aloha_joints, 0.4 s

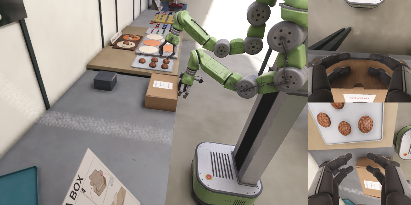R joints 12 -10 69 64 61 -136 -129, 557 -257 174, 31 11 -95, -94 15 -29, 34, tips 19 -25 147, 18 25 147, -18 25 147, -18 -25 146. L joints -37 -27 67 64 31 -116 -14, 424 -23 35, 21 0 -98, -2 100 0, 40, tips 18 28 131, 18 -28 131, -18 -28 131, -18 28 130. Torso joints 689. Base. Camera 490 1027 697, 7 -81 -58, -99 -14 7
[-0.648, -0.473, 1.173, 1.120, 0.547, -2.023, -0.249, 0.32, 0.018, 0.028, 0.131, 0.018, -0.028, 0.131, -0.018, -0.028, 0.131, -0.018, 0.028, 0.130, 0.213, -0.179, 1.211, 1.120, 1.070, -2.370, -2.249, 0.27, 0.019, -0.025, 0.147, 0.018, 0.025, 0.147, -0.018, 0.025, 0.147, -0.018, -0.025, 0.146, 0.689, 0.000, 0.000, 0.000]

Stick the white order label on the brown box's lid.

[-0.607, -0.384, 1.142, 1.058, 0.545, -2.007, -0.298, 0.32, 0.018, 0.029, 0.130, 0.018, -0.028, 0.130, -0.018, -0.028, 0.131, -0.018, 0.029, 0.131, 0.213, -0.177, 1.210, 1.119, 1.069, -2.370, -2.250, 0.28, 0.019, -0.025, 0.147, 0.018, 0.025, 0.147, -0.018, 0.025, 0.147, -0.018, -0.025, 0.146, 0.689, 0.000, 0.000, 0.000]
